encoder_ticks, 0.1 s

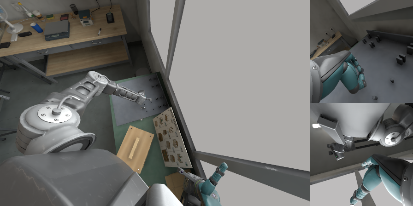R joints -37 16 -17 137 4 75 -5, 254 -162 706, 67 20 72, -68 -23 70, 96, tips 15 -12 123, 21 106 124, 4 106 125, -13 107 122. L joints 37 47 -97 71 9 -51 130, 427 421 63, 0 0 -100, -64 -77 0, 2, tips 18 -33 106, 18 -57 109, 7 -45 64, -10 -42 57. Torso joints 675. Base. Head 45 69. Camera 199 39 1013, 26 26 -93, 71 -71 0
1630,2226,1858,3607,2089,2905,1990,96,15,-12,123,21,106,124,4,106,125,-13,107,122,2465,2581,942,2851,2155,1470,3522,2,18,-33,106,18,-57,109,7,-45,64,-10,-42,57,675,0,0,2048,2559,2830

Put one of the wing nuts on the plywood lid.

1630,2226,1858,3607,2090,2906,1990,96,15,-12,123,21,106,124,4,106,125,-13,107,122,2509,2674,944,3008,2184,1405,3488,0,18,-36,104,19,-52,106,7,-45,64,-10,-41,58,675,0,0,2048,2558,2830
